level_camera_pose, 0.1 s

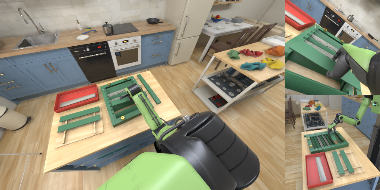R -102 610 449, -1 100 -1, -37 1 93, 26, tips 15 19 124, 15 75 125, 6 44 63, -10 42 56. Base. Head -35 52. Camera 704, 0 79 62, 100 0 0
R474652362499600499463501593026t500500500i500500500m500500500r500500500 B500500500 E500500

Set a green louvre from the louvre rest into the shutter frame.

R468652362501600500454501589010t501512498i501488498
